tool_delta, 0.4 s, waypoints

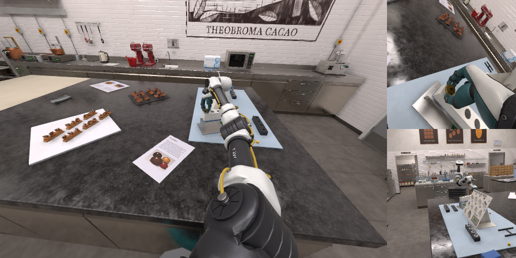R 95 395 772, 0 100 0, -52 0 85, 23, tips 16 28 124, 24 65 125, 6 66 125, -10 40 65, -21 39 59. Base. Head -58 34. Camera 563, 2 58 81, 100 -3 0

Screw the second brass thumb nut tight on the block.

R500499500500500525482t502522493i498490497m499491496r500500497l501500497 B500500500
